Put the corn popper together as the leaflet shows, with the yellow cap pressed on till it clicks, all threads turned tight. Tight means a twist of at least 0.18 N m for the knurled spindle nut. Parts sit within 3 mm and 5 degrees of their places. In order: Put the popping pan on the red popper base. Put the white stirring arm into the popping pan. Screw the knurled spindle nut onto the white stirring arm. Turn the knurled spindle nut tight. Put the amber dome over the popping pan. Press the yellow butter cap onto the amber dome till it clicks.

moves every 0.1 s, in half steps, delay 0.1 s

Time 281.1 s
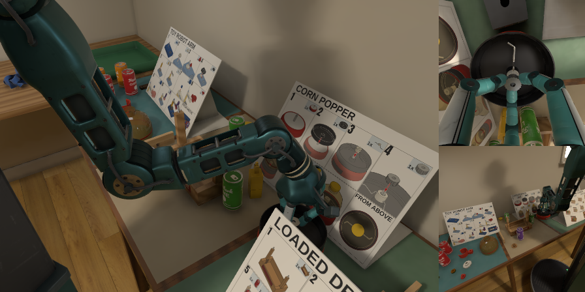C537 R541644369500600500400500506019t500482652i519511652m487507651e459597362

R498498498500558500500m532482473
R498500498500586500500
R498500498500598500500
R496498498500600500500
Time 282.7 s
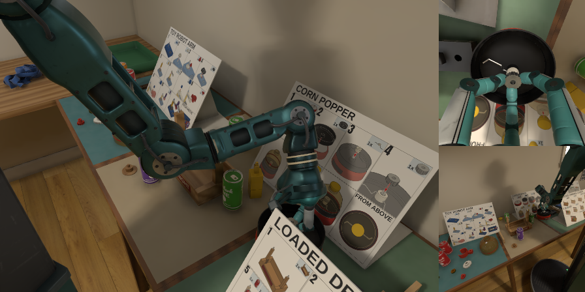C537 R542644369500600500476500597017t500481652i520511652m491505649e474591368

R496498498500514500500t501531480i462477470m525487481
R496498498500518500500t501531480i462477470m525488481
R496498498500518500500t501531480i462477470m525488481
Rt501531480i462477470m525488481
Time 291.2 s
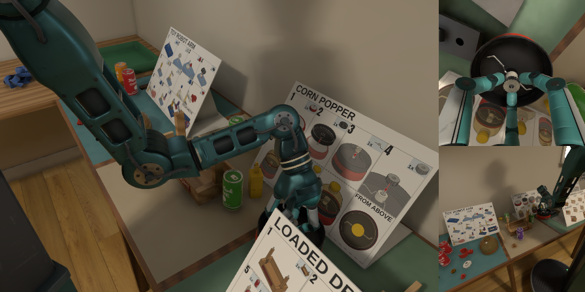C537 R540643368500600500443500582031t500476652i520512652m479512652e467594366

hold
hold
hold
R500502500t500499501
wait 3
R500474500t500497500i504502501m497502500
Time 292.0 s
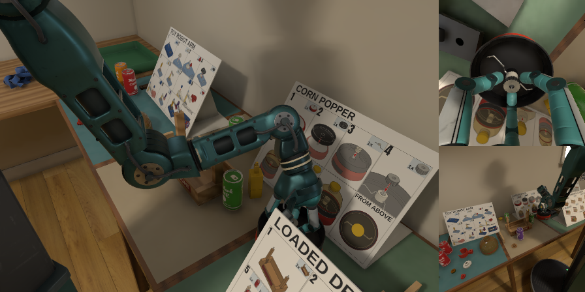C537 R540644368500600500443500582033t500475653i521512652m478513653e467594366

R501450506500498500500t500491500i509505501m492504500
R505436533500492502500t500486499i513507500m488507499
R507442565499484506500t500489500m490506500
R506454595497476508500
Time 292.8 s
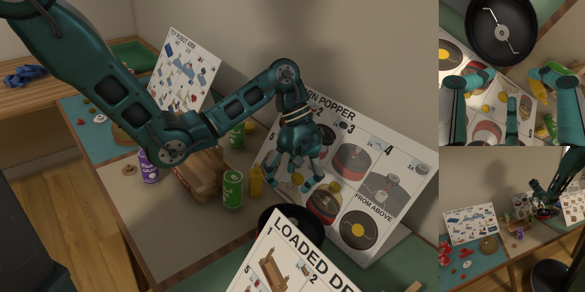C537 R541629391495600498426497568062t500461653i534520652m466520653e475589376

R468484612500468504500
R453480604502468502500
R439478597502470498500
R426472588504470496500
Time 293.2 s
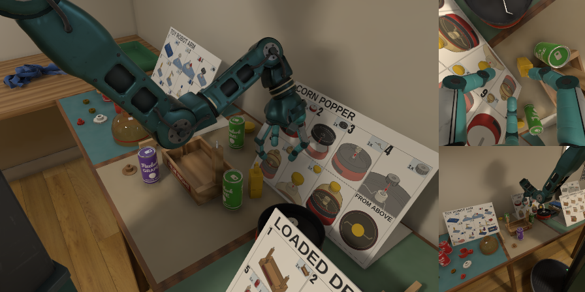C537 R535625414493600496413496549062t500461653i534520652m466520653e474587386

R417470577504472496500
R412468569504474496500
R406466562504476496500
R405466560504476498500
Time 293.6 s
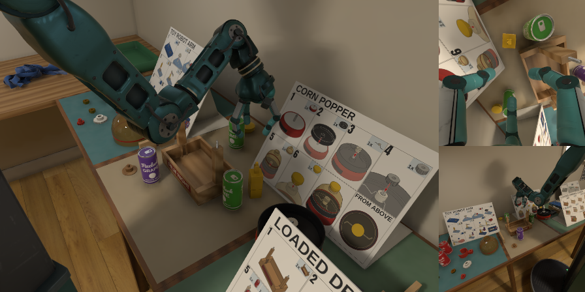C537 R519619431497600497405498531062t500461653i534520652m466520653e466588391

R405468560504476498500
R405470560502474500500
R404472562502474500500
R404476564500474500500
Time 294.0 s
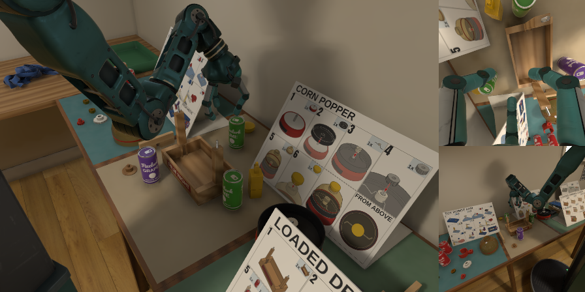C537 R500613443500600499401500513062t500461653i534520652m466520653e457589396

R404480564500472502500
R404484566500472502500
R404490566500472502500
R402500564498472502500
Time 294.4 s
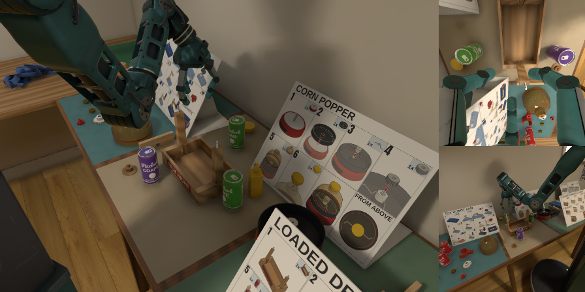C537 R480608457500600499400500494062t500461653i534520652m466520653e449586403

R400508562498472502500
R401518560500472502500
R403526558502472502500
R403534554502472500500
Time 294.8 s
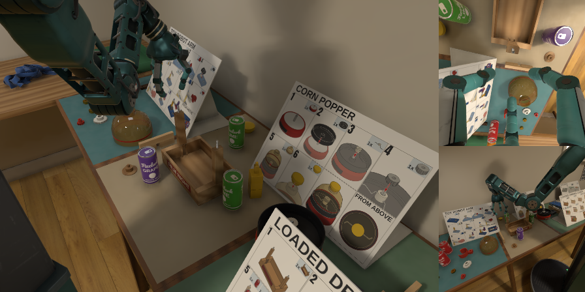C537 R460610470500600497403499474062t500461653i534520652m466520653e441583409

R405542552504472500500
R409546550504474500500
R416548547504476502500
R424546542504478502500
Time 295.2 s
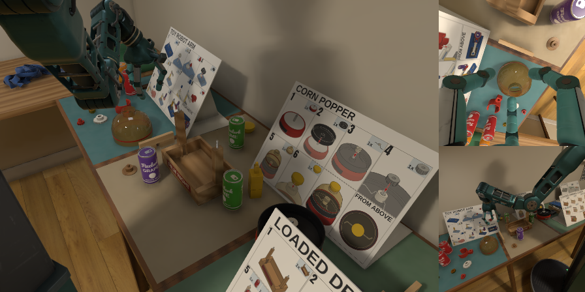C537 R440618481500600498410500456062t500461653i534520652m466520653e432580412

R435542537504480500500
R445538529502484500500
R456532526502486500500
R466526521502490502500
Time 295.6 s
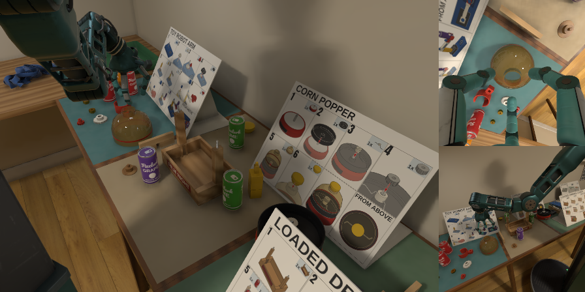C537 R426627489500600499418500443062t500461653i534520652m466520653e426577415

R472520518504492502500
R485512511
R494504503502498500500
hold
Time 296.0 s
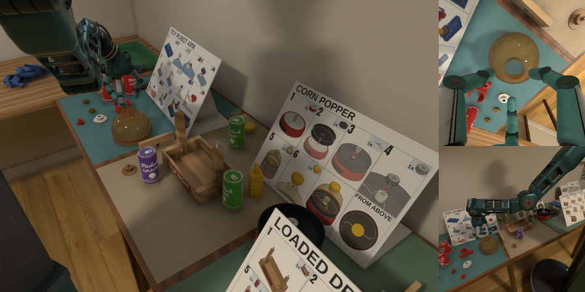C537 R420631492500600500421500438062t500461653i534520652m466520653e423574417

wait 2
R502500500
hold
R504500500
hold
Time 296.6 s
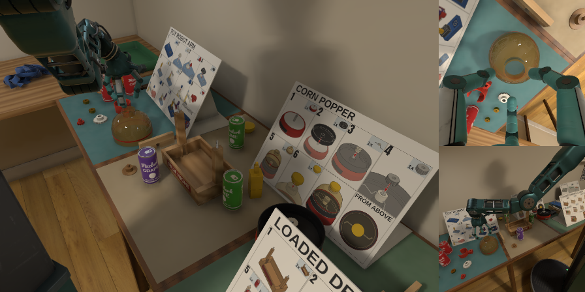C537 R420631492500600500421500438062t500461653i534520652m466520653e423574417

hold
hold
R504516494
R509532489
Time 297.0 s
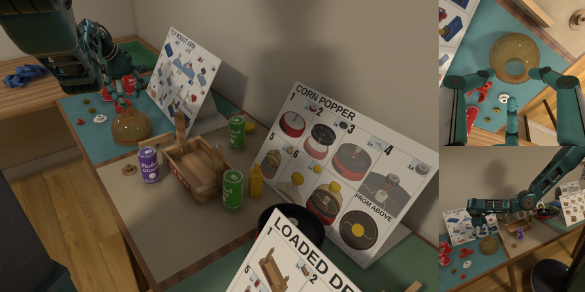C537 R421631492500600501421500438062t500461653i534520652m466520653e423574417

R511542489
R508540495
R504534498
R500526498
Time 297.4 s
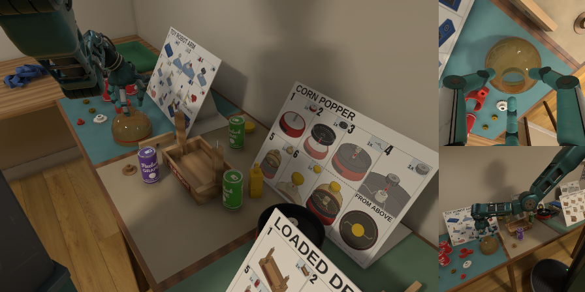C537 R423639491500600500421500438062t500461653i534520652m466520653e425576416

R498514500
hold
R500500500
hold
Rt500504500i498499500m503498500
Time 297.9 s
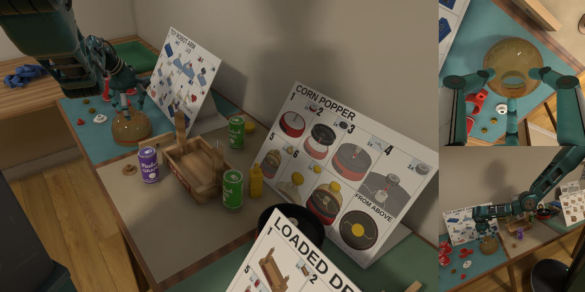C537 R422642491500600500421500438062t500461653i534520652m466520653e424576416

Rt500506500i496498500m505497500
Rt500506500
Rt500506500i496498500m505497500
Rt500506500i496498500m505497500
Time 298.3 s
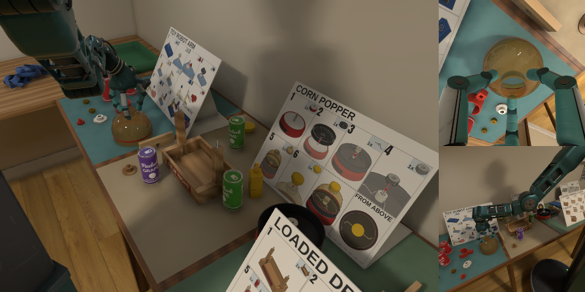C537 R422642491500600501421500438052t500467653i531518652m470517653e424576416

Rt500506500i496498500m505497500
Rt500506500i496498500m501500500
Rt500503499i500500501
Rt500508496i490494496m512493495
Rt500514494i482489492m521488491
Rt500516493i478488490m523487489
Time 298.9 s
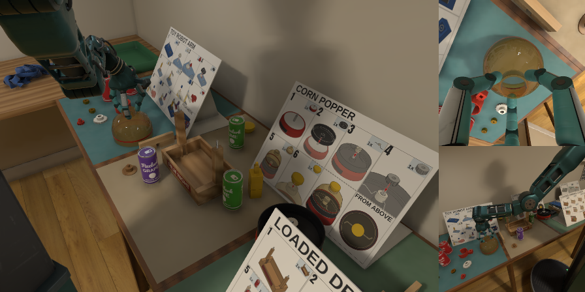C537 R422642490500600500421500438043t500473652i528516653m473515653e424576416

Rt500518493i477487489m524486488
Rt500520491i474486487m526485486
Rt500520491i473485486m528484485
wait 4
R498498500
hold
hold
hold
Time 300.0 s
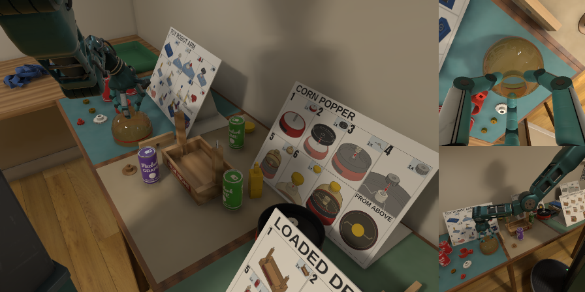C537 R422642491500600500421500438040t500474652i527515652m475514652e424576416

R502474500
R504448500
R516422503
R530408507500502500500
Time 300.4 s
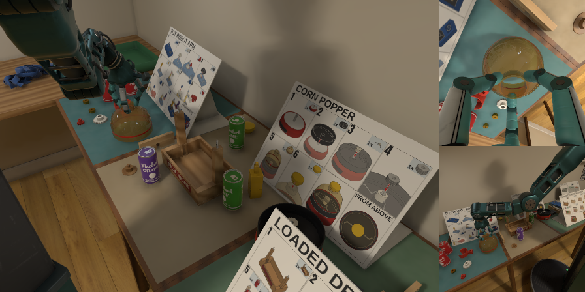C537 R423635491500600501421500438040t500474652i527515652m475514652e425576415

R543398510500504500500
R553398511500506500500
R560400507500506500500
R566402506500508500500
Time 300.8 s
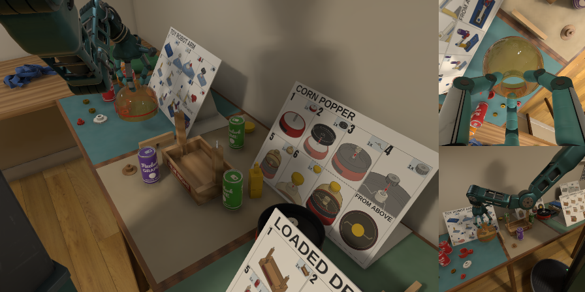C537 R432615492500600501419500441040t500474652i527515652m475514652e428575418

R572408500500508500500
R577412495498508500500
R582420485498510500500i473486486m528485485
R588426479500512500500i473486486m528485485
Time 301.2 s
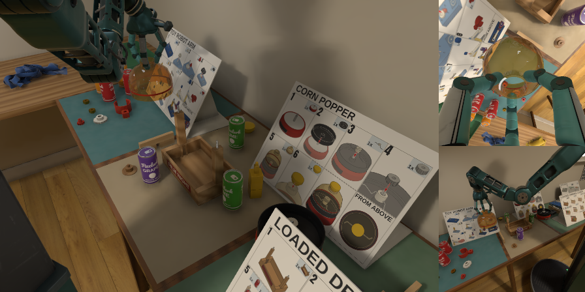C537 R447596492499600501416500445040t500474652i527515652m475514652e434570423

R593442466500514498500i473486486m528485485
R594454454500514498500i473486486m528485485
R595470444500514500500i473486486m528485485
R596480438500514500500i473486486m528486485
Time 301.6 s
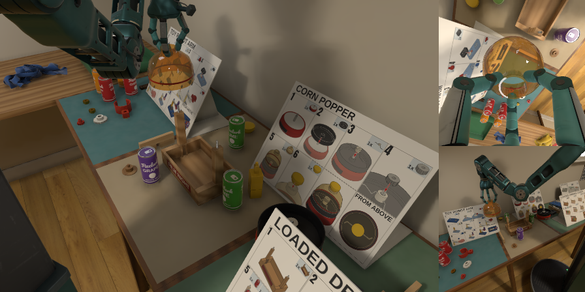C537 R466585484500600502411501454040t500474652i527515652m475514652e444569424

R594490432500516500500i473486486m528486485
R592498430500516498500i473486486m528486485
R593504428500516498500i473486486m528486485
R591508427500516498500i473486486m528486485
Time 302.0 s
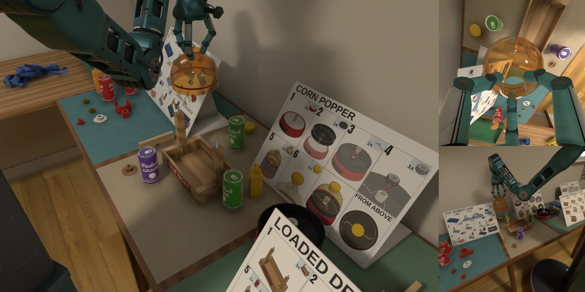C537 R485583470500600503407501464040t500474652i527515652m475514652e454573419

R589512425502518498500i473486486m528486485
R587514425502518498500i473486486m528486485
R585516423500518498500i472486486m528486485
R583518419500516496500i472486486m528486485
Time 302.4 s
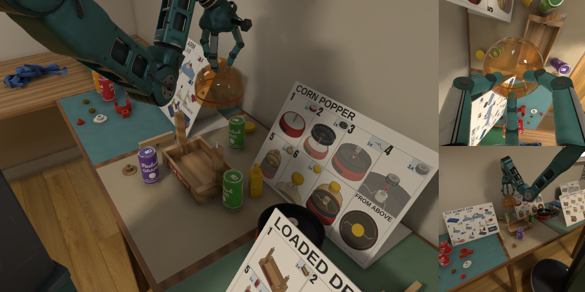C537 R503586455502600504403503476040t500474652i527515652m475514652e464578410

R575520416500518496500i472486486m528486485
R570522412500520498500i472486486m528486485
R562522407500520498500i472486486m528486485
R555524400500520498500i472486486m528486485
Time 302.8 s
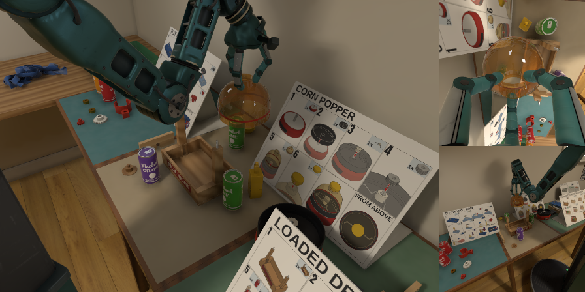C537 R519590437504600504401504489040t500474652i527515652m475514652e470582400

R545526397498520500500i472486486m528486485
R535526397498522502500i472486486m528486485
R520524403498520502500i472486485m528486485
R510522410496518502500i472487485m528486485
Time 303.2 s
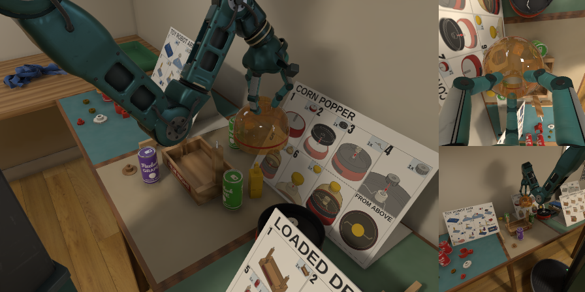C537 R527596416504600504400504504040t500474652i527515652m475514652e473587388

R501518422496516504500i472487485m528486485
R498516432496514504500i472487486m528486485
R495514443498512504500i472487486m528486485
R492512455498508504500i472487486m528486485
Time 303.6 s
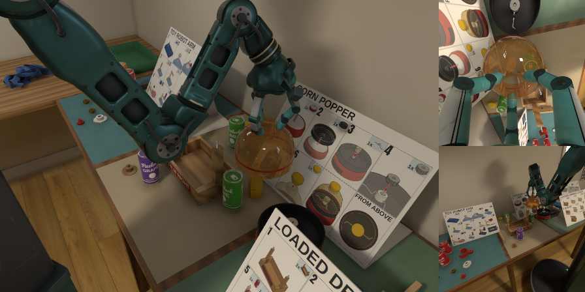C537 R527600400502600501401502514040t500474652i526515652m475514652e471590379

R494506473i472487486m528486485
R497502492498502502500i472487486m528486485
R500498500i472487486m528486485
Ri472487486m528486485
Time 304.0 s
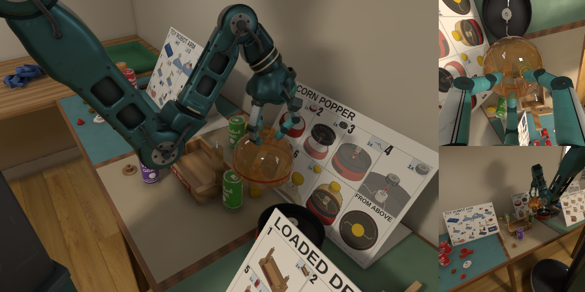C537 R526601395500600500402500517040t500474652i526515652m475514652e470592376

Ri472487486m528486485 B500500499
Ri472487486m528486485 B504500491
Ri472487486m528486485 B510500476
Ri472487486m528486485 B518499459
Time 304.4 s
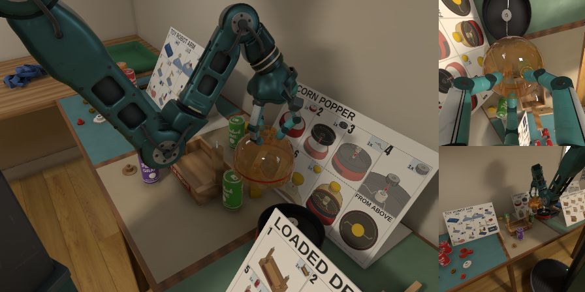C537 R527601395500600500402500519040t500474652i526515652m475514652e470591377

R504502502i472487486m529486485 B524499444
Ri472487486m529486485 B529498434
Ri472487486m529487485 B532498429
Ri472487486m529487485 B532498428
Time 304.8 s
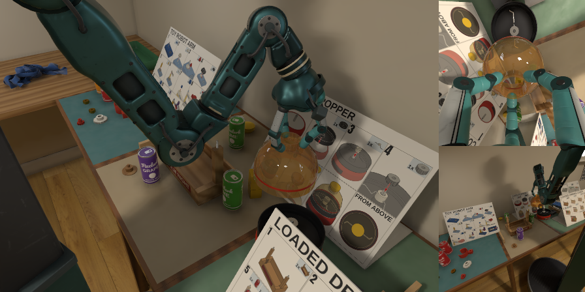C537 R540601387500600500406500535040t500474652i526515652m475514652e480592378

Ri472487486m529487485 B530498432
R500498498i472487486m529487485 B526498440
Ri472487485m529487485 B521499454
Ri472487485m529487485 B513499471
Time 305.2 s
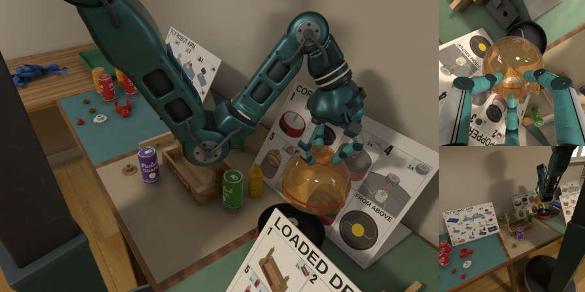C537 R554601375500600500414500552040t500474652i526515652m475514652e493592378

Ri472487486m529487485 B506500487
R494498502i472487486m529487485
Ri472488485m529487485
R498498501i472488485m529487485
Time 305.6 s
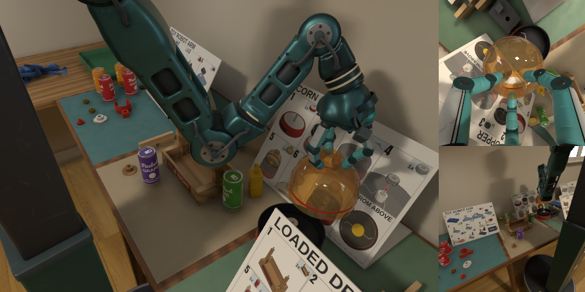C537 R556601373500600500416500555040t500474652i526515652m475514652e497591377

Ri472488485m529487485
Ri472488486m529487485
Ri472488486m529487485
Ri472488486m529487485
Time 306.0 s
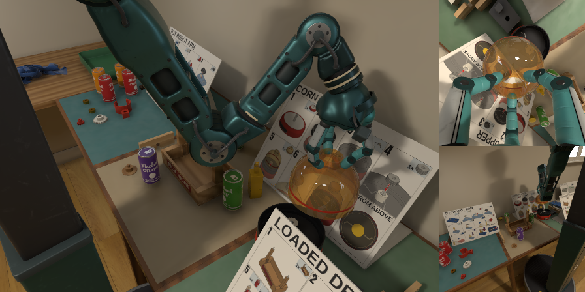C537 R556601373500600500416500555040t500474652i526515652m475514652e496591377

Ri472488486m529487485
Ri472488486m529487485
Ri472488486m529487485
R493506498i472488486m529487485
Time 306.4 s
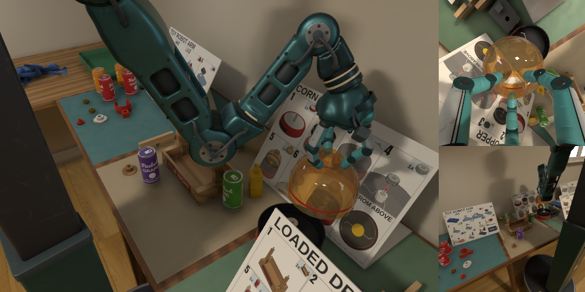C537 R556601373500600500416500555040t500474652i526515652m475514652e496591377

R479520492500504500500i472488486m529487485
R462530485500506500500i472488486m529487485
R450536481500506500500i472488486m529487485
R451534480500506500500i471488486m529487485
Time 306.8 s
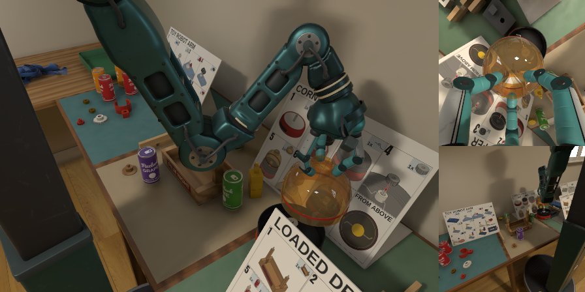C537 R551605371500600500418500557040t500474652i526515652m475514652e491594377

R458532482498506501500i471488486m529487485
R468528485498506501500i471488486m529487485
R476526491i471488485m529487485
R485518494i471488485m529487485
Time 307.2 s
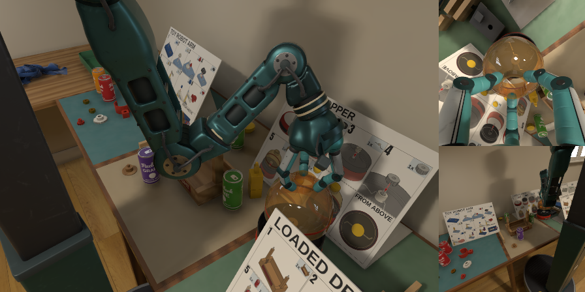C537 R543612368500600500420500560040t500474652i526515652m475514652e480597375

R493508498i471488486m529487485
R497502499i471488486m529487485
Ri471488485m529487485
Ri471488485m529487485
Ri471488485m529487485
